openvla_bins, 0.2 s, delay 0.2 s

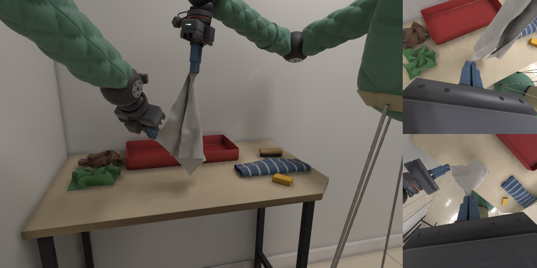R -19 -184 795, -10 98 15, 43 -9 90, 2. L -136 -1 778, 17 49 85, 92 24 -32, 2. Base. Camera 417, 0 -96 -28

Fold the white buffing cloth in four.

145 132 123 129 117 124 0 134 122 120 115 143 142 0 128 128 128
